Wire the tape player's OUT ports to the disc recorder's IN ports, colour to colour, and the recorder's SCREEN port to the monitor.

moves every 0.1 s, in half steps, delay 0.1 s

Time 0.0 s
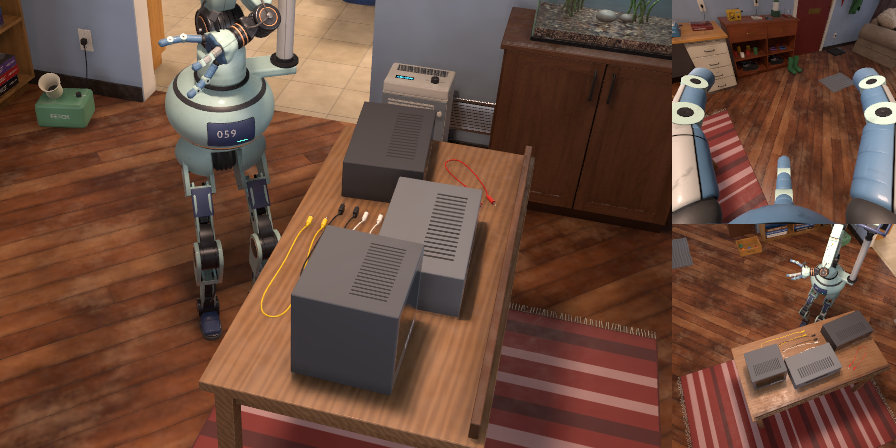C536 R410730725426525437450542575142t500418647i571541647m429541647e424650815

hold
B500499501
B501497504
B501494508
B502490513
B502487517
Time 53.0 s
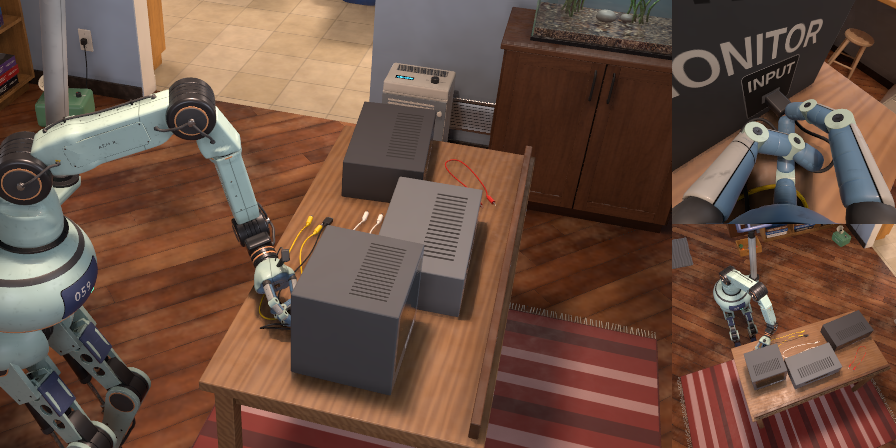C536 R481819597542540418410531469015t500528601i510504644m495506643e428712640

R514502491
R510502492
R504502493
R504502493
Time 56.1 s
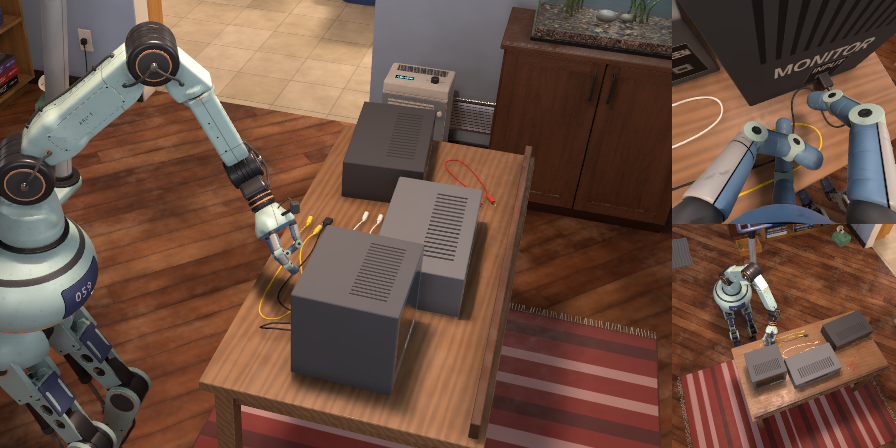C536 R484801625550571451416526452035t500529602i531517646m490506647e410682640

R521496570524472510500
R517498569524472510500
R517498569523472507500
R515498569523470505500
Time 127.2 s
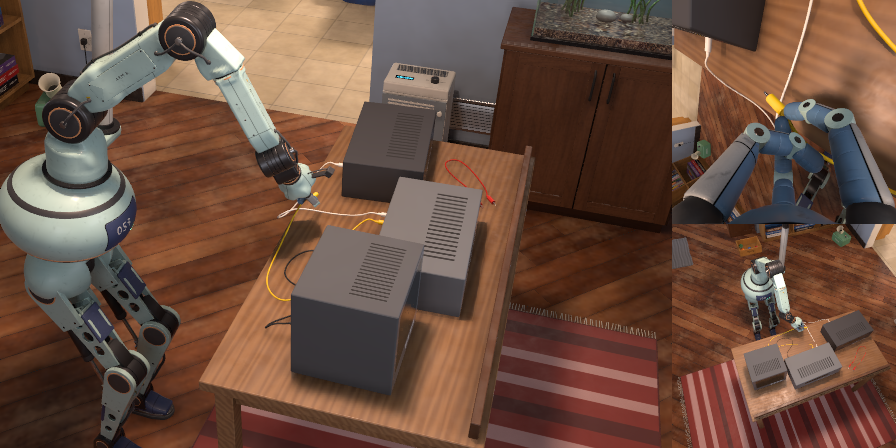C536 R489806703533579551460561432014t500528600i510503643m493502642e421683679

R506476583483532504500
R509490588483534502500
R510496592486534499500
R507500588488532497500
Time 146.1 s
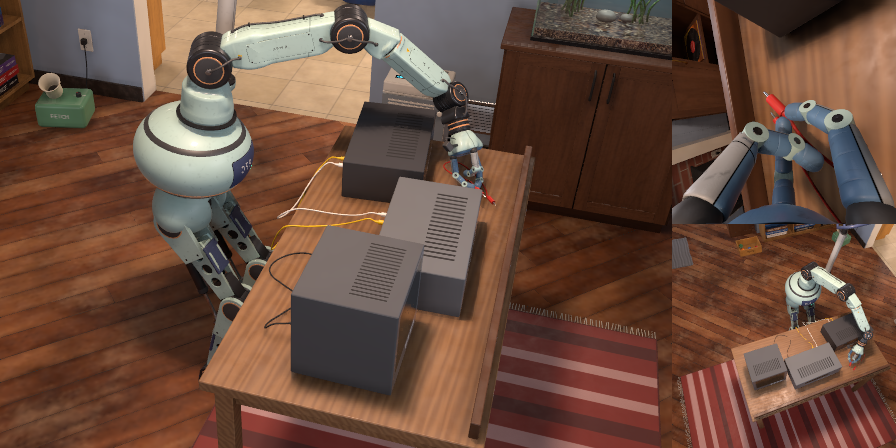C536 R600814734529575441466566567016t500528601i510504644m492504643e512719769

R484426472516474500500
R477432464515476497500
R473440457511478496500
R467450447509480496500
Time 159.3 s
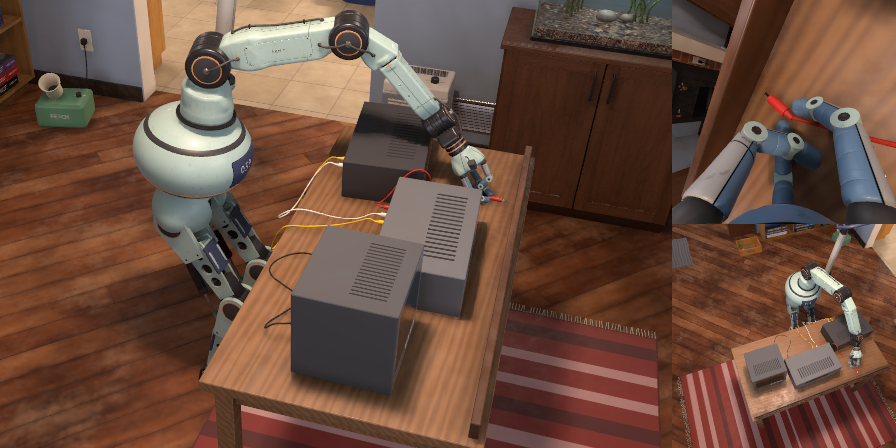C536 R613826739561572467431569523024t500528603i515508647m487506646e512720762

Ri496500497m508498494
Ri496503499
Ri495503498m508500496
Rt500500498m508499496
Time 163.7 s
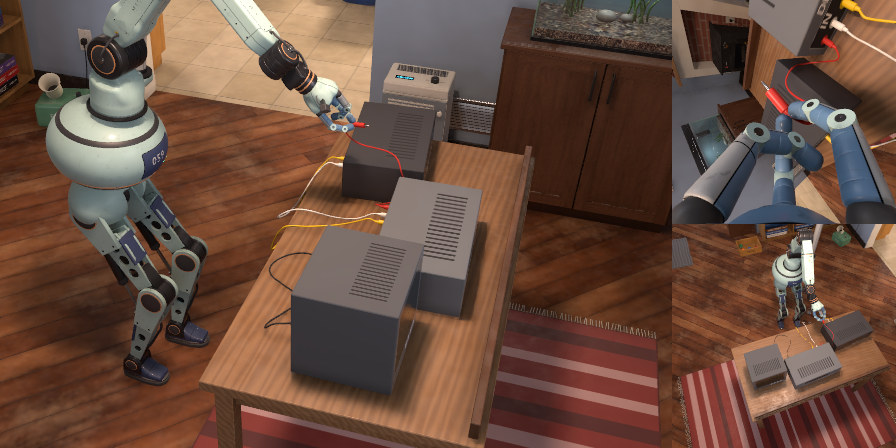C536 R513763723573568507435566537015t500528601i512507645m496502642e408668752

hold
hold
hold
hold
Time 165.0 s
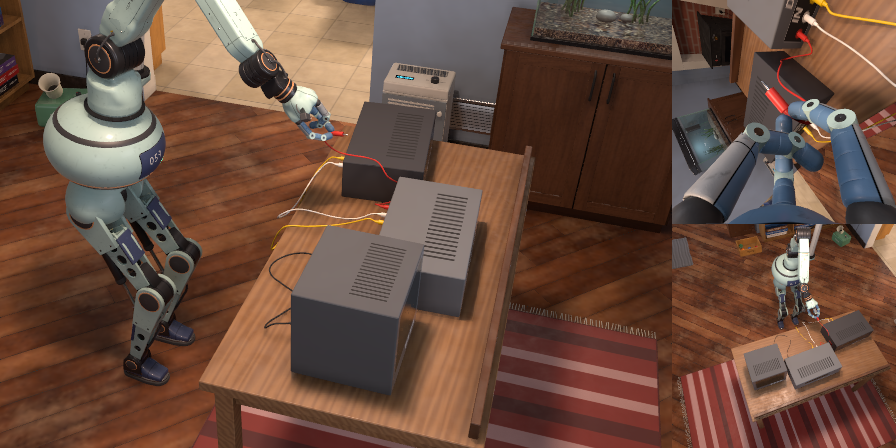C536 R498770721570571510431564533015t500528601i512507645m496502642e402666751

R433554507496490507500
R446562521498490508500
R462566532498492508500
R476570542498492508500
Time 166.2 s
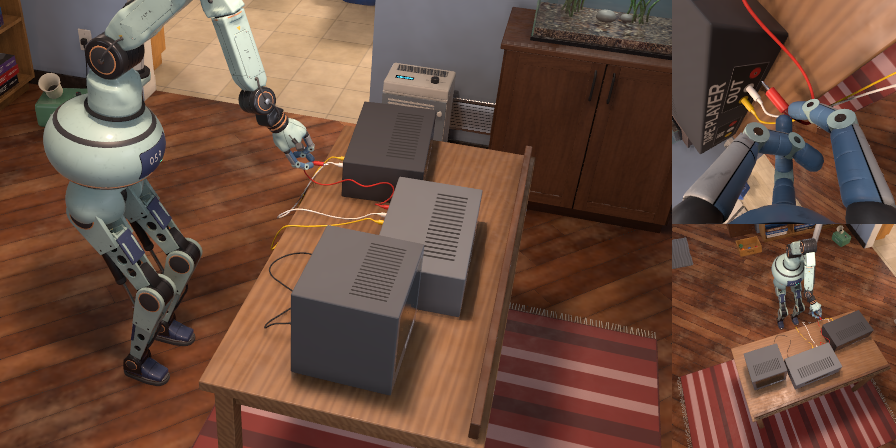C536 R489809750556581518417554515015t500528601i512507645m496502642e419678752

R536536533500496502500
R527530516
R518524504
R508514500
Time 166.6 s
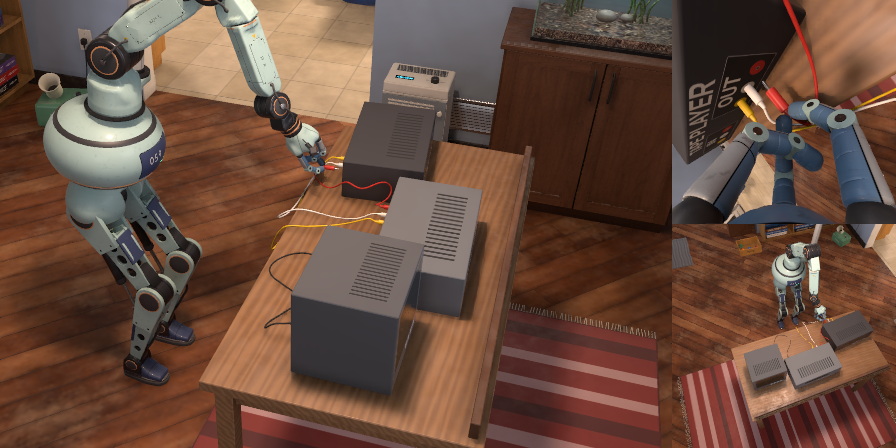C536 R496816756554582518416553512015t500528601i512507645m496502642e426685755

hold
hold
hold
R507502495499496494500
R512502492500494492500
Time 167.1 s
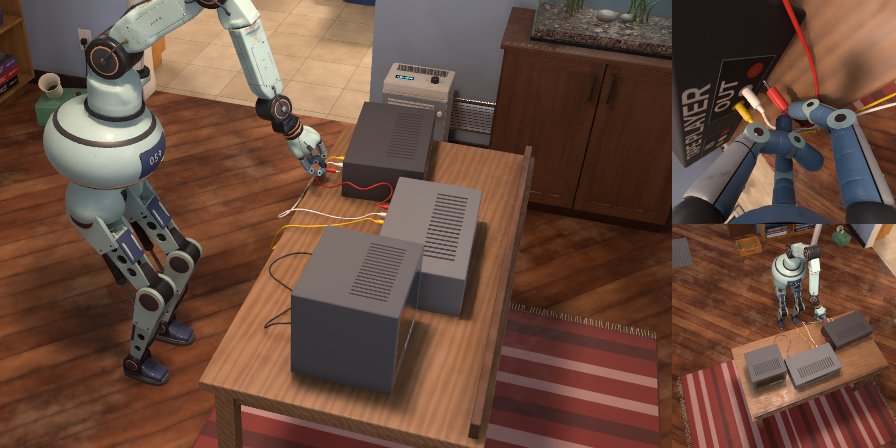C536 R497817756554582518416553512015t500528601i512507645m496502642e428687755

R512502492499496494500
R511500496
R510500500
R511500498
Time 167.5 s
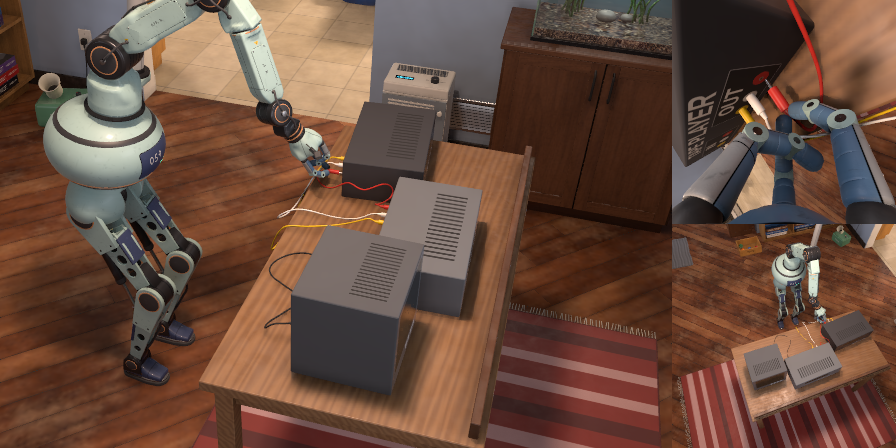C536 R500818755557580520418557510015t500528601i512507645m496502642e429688754

R513500497
R515498497
R515498497t500500499m508498496
R515498495500500500500m509496494
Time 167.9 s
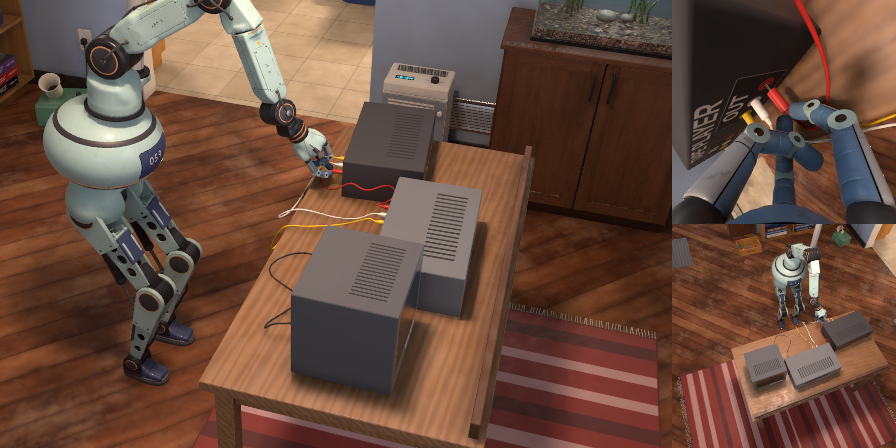C536 R502818755557580520418556510016t500528601i512508645m496504642e429689754

R513498497i495496498
hold
Rt500500501
Rt500500502i495495497
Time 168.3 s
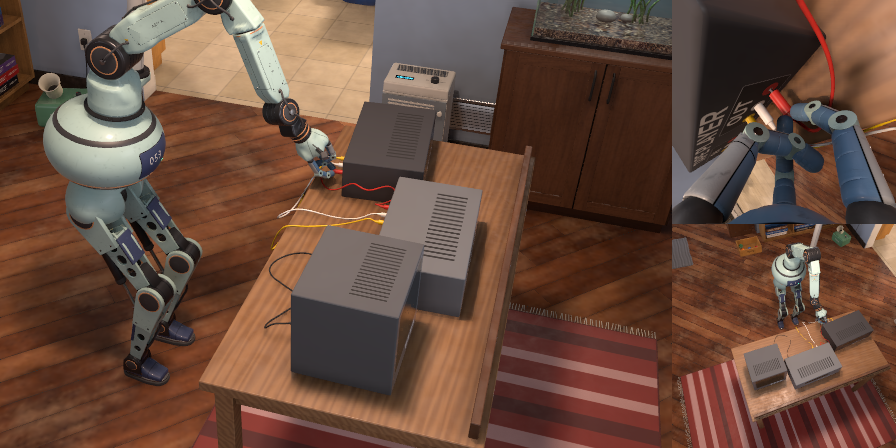C536 R503817754557580520418556510017t500528600i512510645m496504642e430690754

R507498497
R509496498
R513496497
R514496501
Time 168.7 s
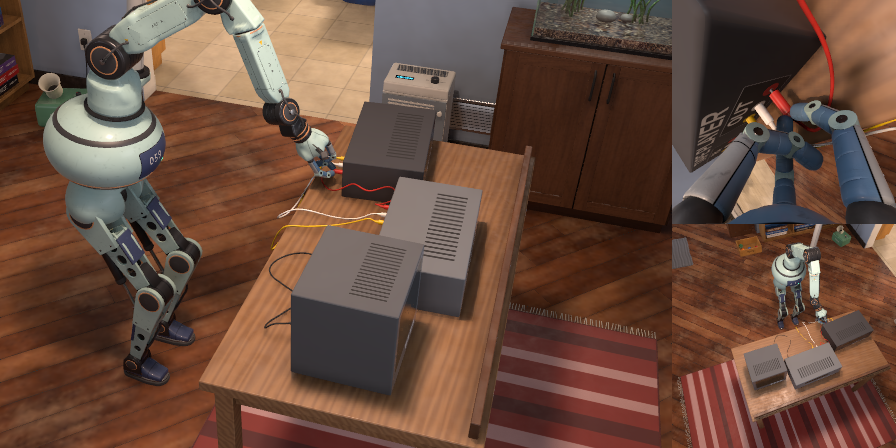C536 R504817754557580520418556510017t500528602i512510645m496504642e430690754

R514496503
R512498494
R511498488
R512498494t500500499
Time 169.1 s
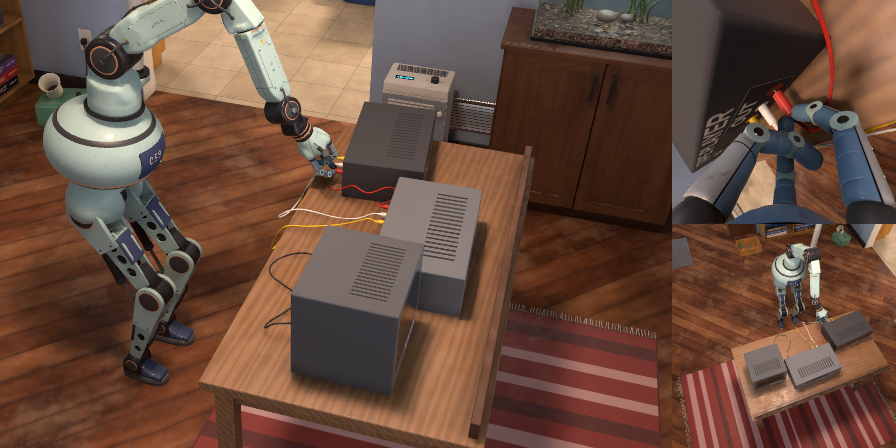C536 R504817754557580520418556510018t500528602i512511645m495505643e430690754

R513498505m510493493
R513498499t500500501m510492492
R510500490
R512500494
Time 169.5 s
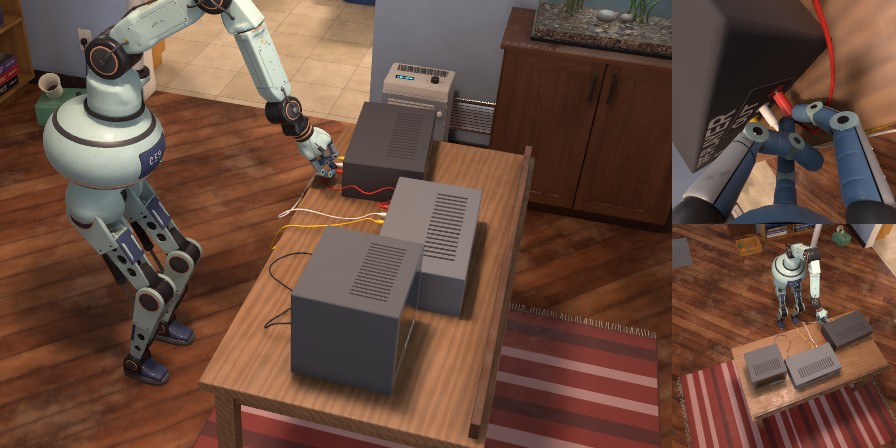C536 R505817754556580520418556509019t500528601i511512645m495507643e430690754

R514498503
hold
R511498496t500500497
hold
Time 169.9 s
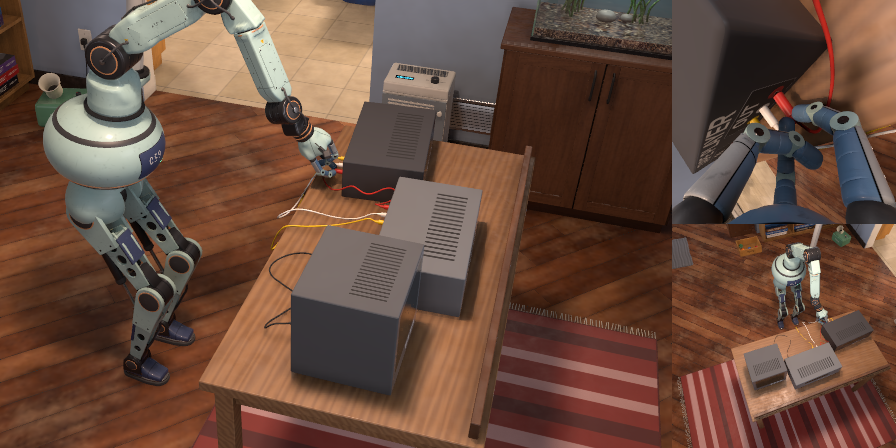C536 R505817754556580520417556510020t500528603i511512645m494507643e430690754

hold
Rt500500501
hold
Rt500500502
R512500501
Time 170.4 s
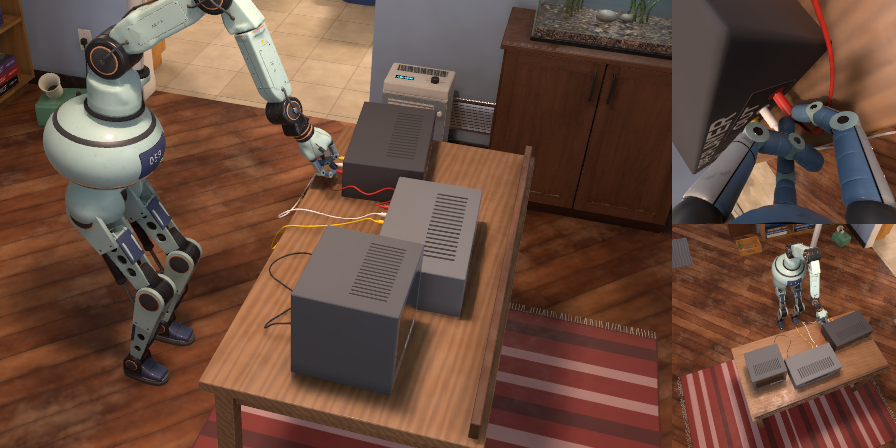C536 R505817754556580520418556510019t500528601i511512645m494506643e430690754

R512500503
R509500496
R509498488
R510498492
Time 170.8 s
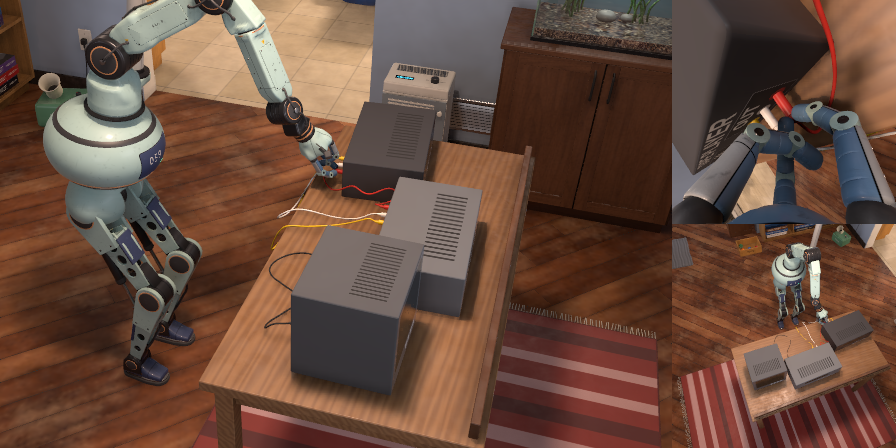C536 R506817754557580520418556510019t500528602i511511645m495506642e430690754

R511498498
R510498500
hold
hold
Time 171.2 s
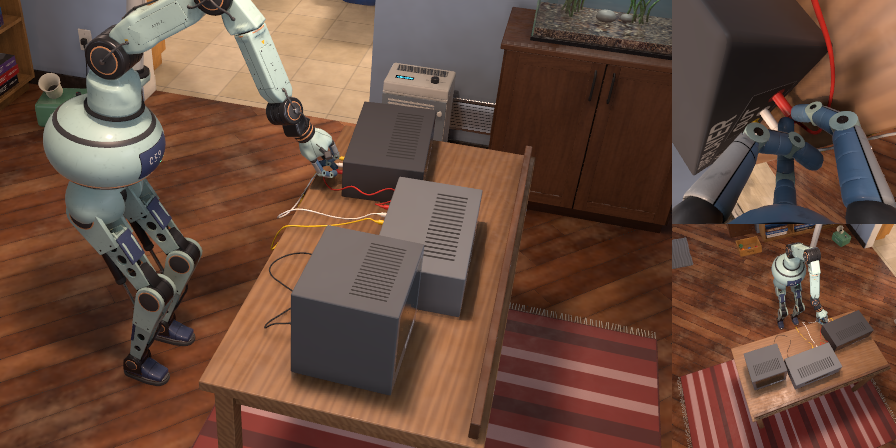C536 R506817753557580520418556510019t500528602i511511645m494506643e430690753

R502500500
R496500501
hold
hold
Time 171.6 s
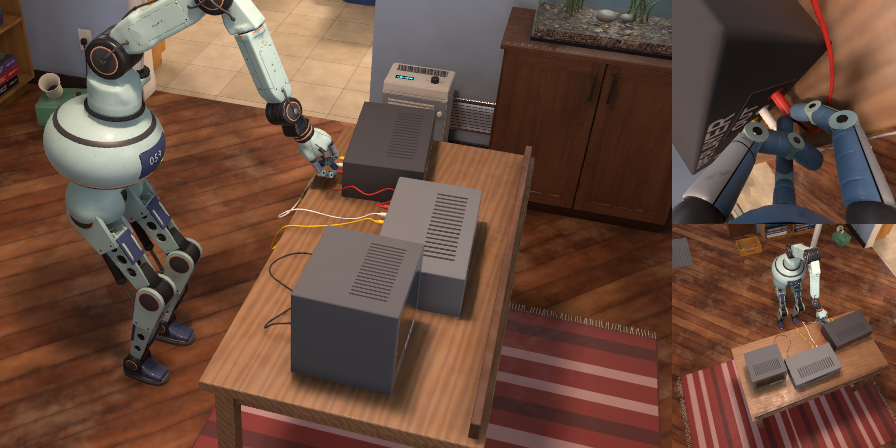C536 R505817754557580520418556510017t500528602i512509645m495504642e430690754

R500498498
hold
Rt500499498i506504500m492505502
Ri507505499m493505500
Rt500500499i507504498m493505499
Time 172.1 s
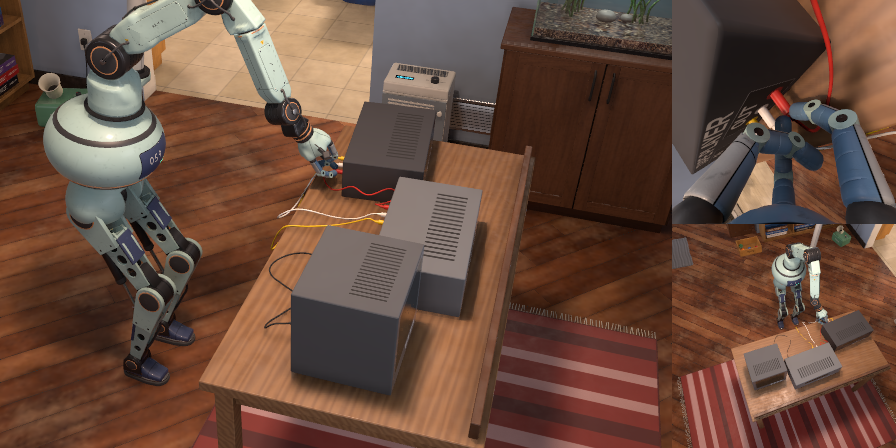C536 R505817754557580520418556510017t500528601i513509645m494502641e430690753

Rt500500501i504502501m489506503
Ri500499502m493504504
Rt500500502i498497503m496502504
Rm500500502
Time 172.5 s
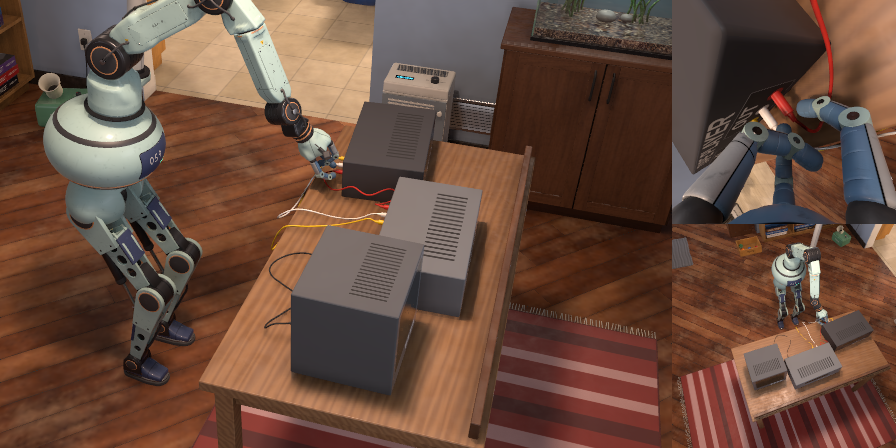C536 R505817754557580520418556510031t500528601i519513645m483509644e430690753

hold
Rm501500501
hold
hold
R480464496t500472534i506504500m494503500
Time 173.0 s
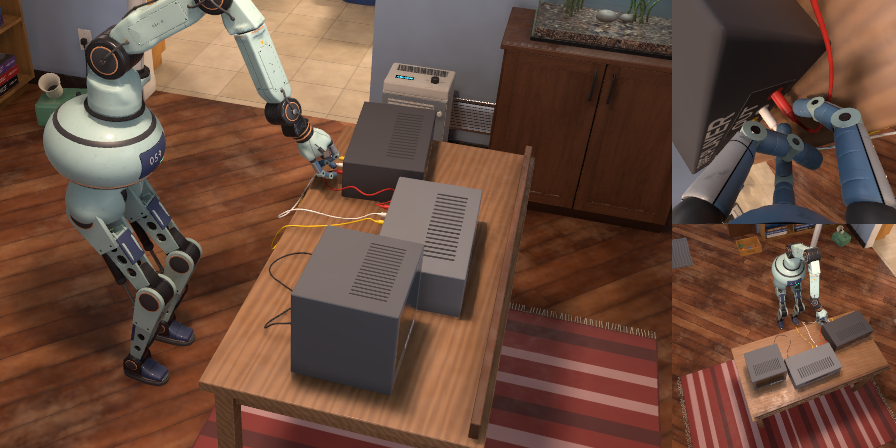C536 R505817754557580520418556510029t500528602i517510647m483510647e430690753

R461430493498496498500t500440543i517510500m483509500
R449418499494488492500t500437534i521512500m479512500
R445424506489480487500t500458512
R446426510485476484500t500480502
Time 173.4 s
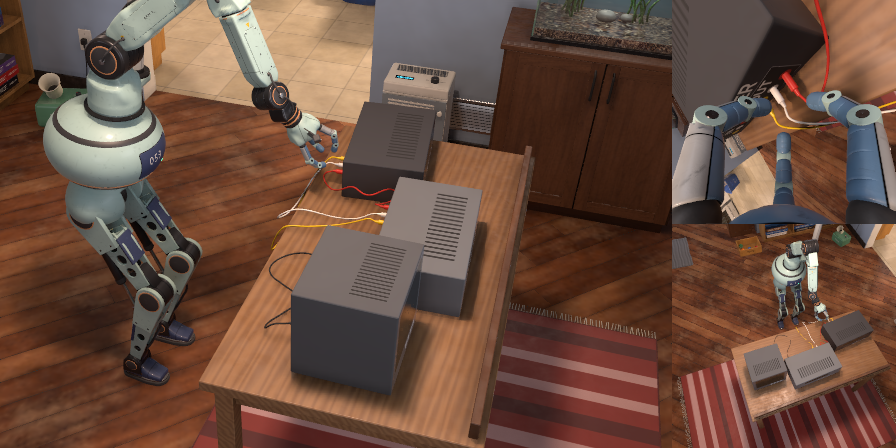C536 R497802753559578520420560503056t500469645i533519647m467519647e421679754

R446428514484476482500
R443428518484476482500
R447434517485478484500t500497501
R467460511492486490500
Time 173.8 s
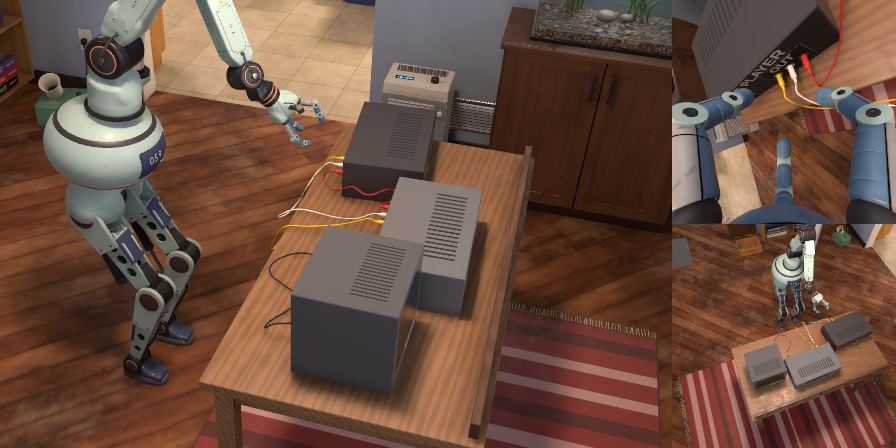C536 R485786756566572522430569482072t500457646i539522647m461522647e406666758

Rt500499500
hold
hold
hold
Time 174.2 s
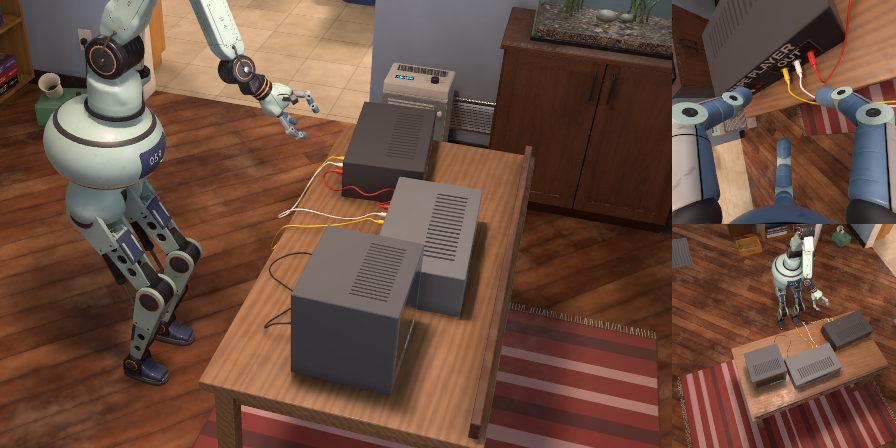C536 R482783757567571523433571477073t500455647i539522647m461522647e400663759

R500498500
hold
R500500500
hold
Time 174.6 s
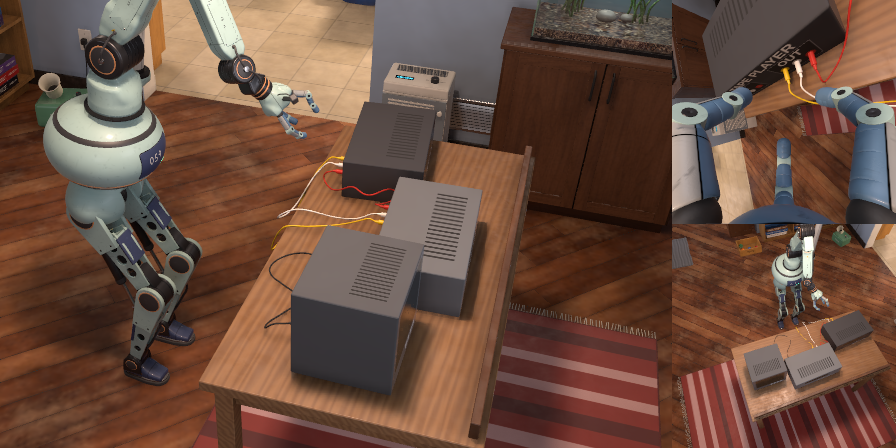C536 R482783757567571523433571477073t500455646i539522647m461522647e400662759

hold
hold
hold
hold
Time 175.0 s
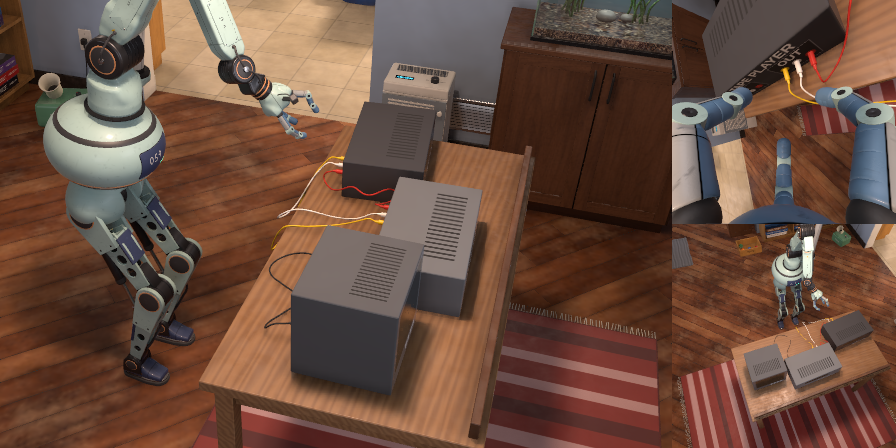C536 R482783757567571523433571477073t500455646i539522647m461522647e400663759

hold
hold
hold
hold
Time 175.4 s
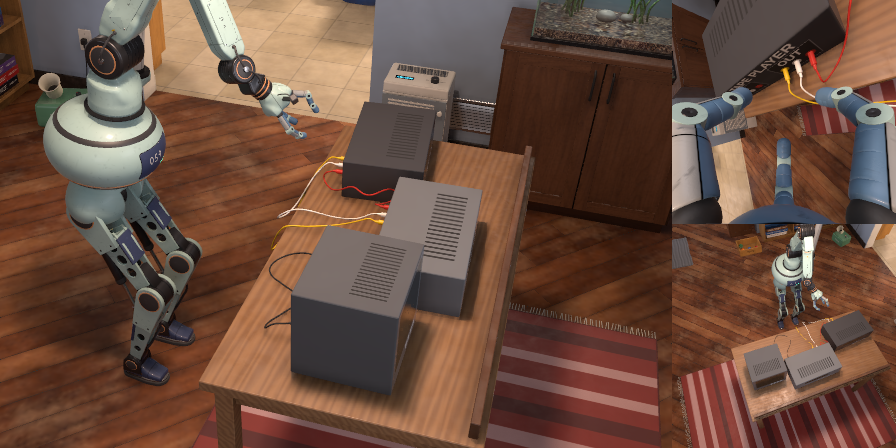C536 R482783757567571523433571477073t500455646i539522647m461522647e400663759

done
